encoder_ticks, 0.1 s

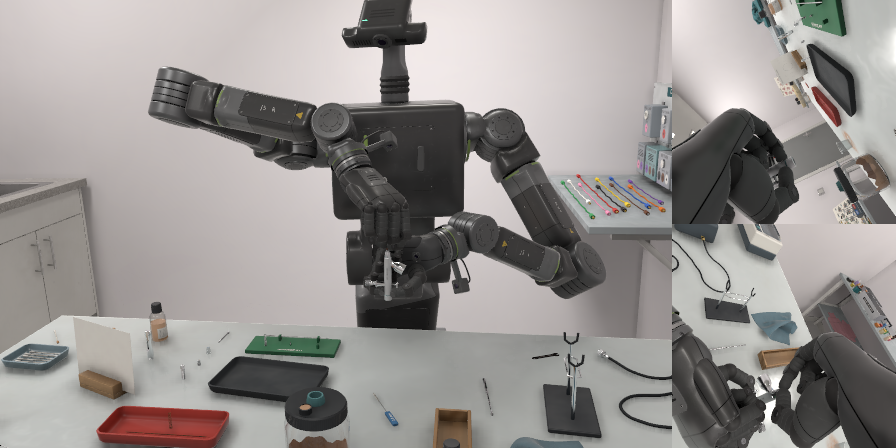R joints 117 36 -110 116 76 -49 51, 441 -38 220, 5 2 -100, 78 62 5, 0, tips 17 38 107, 20 51 108, 6 43 68, -10 41 61, -21 40 55. L joints 27 25 -45 122 38 -39 -78, 446 -45 152, 91 -33 -24, 34 94 0, 0, tips 18 -35 106, 19 -55 108, 7 -45 63, -10 -43 56, -22 -42 51. Torso joints 369. Base. Camera 1378 -68 502, -97 -5 -24, -4 100 -4
3377,2456,799,3371,2918,1493,2627,0,17,38,107,20,51,108,6,43,68,-10,41,61,-21,40,55,2357,2336,1532,3433,2477,1606,1165,0,18,-35,106,19,-55,108,7,-45,63,-10,-43,56,-22,-42,51,369,0,0,2048

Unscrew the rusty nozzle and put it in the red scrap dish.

3332,2485,833,3311,3108,1555,2252,0,18,42,105,20,48,106,6,43,68,-10,41,61,-21,40,55,2358,2336,1532,3433,2477,1605,1165,0,21,-56,94,24,-34,90,7,-45,63,-10,-42,57,-22,-42,51,369,0,0,2048
